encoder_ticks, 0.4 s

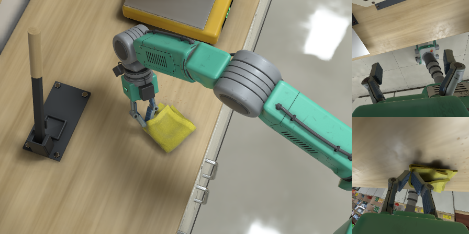R joints 116 5 -14 62 31 -81 13, 581 -327 40, -29 43 -86, -65 -75 -15, 3. L joints 153 16 39 83 -29 -84 35, 496 188 348, 0 0 -100, 0 -100 0, 116. Torso joints 238. Base. Camera 321 190 1377, 13 -38 -92, -93 -37 2
3363,2110,1883,2750,2406,1131,2191,3,3786,2228,2491,2994,1721,1091,2445,116,238,0,0,2048

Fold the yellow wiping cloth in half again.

3321,2122,1891,2683,2402,1073,2208,14,3787,2229,2491,2995,1721,1091,2445,116,238,0,0,2048
